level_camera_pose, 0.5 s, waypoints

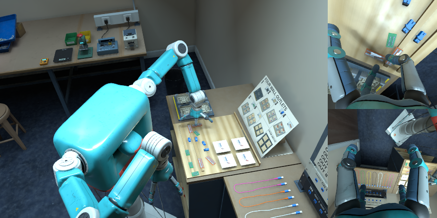R -64 856 517, 0 100 0, 47 0 88, 126, tips 0 -73 123, 72 0 123, 0 72 123, -72 0 123. L 119 1279 1207, -2 100 3, -11 3 -99, 24, tips 0 18 123, 97 0 107, 0 -19 124, -97 0 107. Base. Camera 2170, -5 69 72, 100 7 0
R484714379500600500547500588126t500500500i500500500m500500500r500500500 L530820552498600503489503401024t500500500i500500500m500500500r500500500 B500500500

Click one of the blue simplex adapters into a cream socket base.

L536820526496600506424501435024i501500499m500500501r499500499
